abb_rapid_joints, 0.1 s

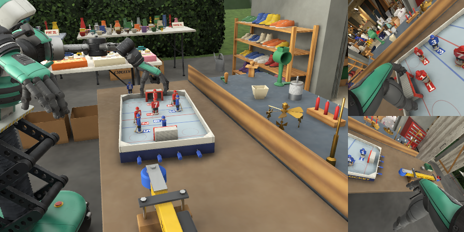R joints 121 93 -76 120 -99 89 -141, 457 -404 227, 0 0 -100, 97 -25 -1, 96, tips 15 -12 123, 21 106 124, 4 106 125, -13 107 122, -28 104 102. L joints 97 45 -79 100 52 -84 69, 624 168 78, 0 0 -100, -97 -25 0, 86, tips 15 4 124, 23 -97 125, 6 -97 125, -10 -41 64, -21 -40 57. Torso joints 151. Base. Camera 834 -1010 468, -10 91 -39, 100 9 -3
T_ROB_R: MoveAbsJ [121.4,93.5,-75.9,120.2,-99.1,89.2,-140.9], vmax, fine, tool0;
T_ROB_R: g_MoveTo 96.0;
T_ROB_R: Set_thumb [15.0,-12.0,123.1];
T_ROB_R: Set_index [21.1,105.7,124.2];
T_ROB_R: Set_middle [4.0,106.3,125.3];
T_ROB_R: Set_ring [-12.5,106.7,121.6];
T_ROB_R: Set_little [-28.1,104.4,102.2];
T_ROB_L: MoveAbsJ [97.5,44.8,-78.8,100.5,51.8,-83.5,69.4], vmax, fine, tool0;
T_ROB_L: g_MoveTo 86.4;
T_ROB_L: Set_thumb [15.1,4.1,124.2];
T_ROB_L: Set_index [23.4,-97.2,125.2];
T_ROB_L: Set_middle [6.3,-97.4,125.2];
T_ROB_L: Set_ring [-9.7,-40.7,63.9];
T_ROB_L: Set_little [-21.3,-39.5,57.4];
Set_torso [150.6];
Set_base [0.0,0.0,0.0];

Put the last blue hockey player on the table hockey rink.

T_ROB_L: MoveAbsJ [99.0,45.3,-77.1,100.7,54.0,-84.7,66.5], vmax, fine, tool0;
T_ROB_L: g_MoveTo 72.6;
T_ROB_L: Set_thumb [15.1,-4.9,124.2];
T_ROB_L: Set_index [23.4,-88.2,125.2];
T_ROB_L: Set_middle [6.3,-88.4,125.1];
T_ROB_L: Set_ring [-9.7,-40.0,66.5];
T_ROB_L: Set_little [-21.4,-38.8,59.5];
Set_base [-0.1,0.0,0.0];
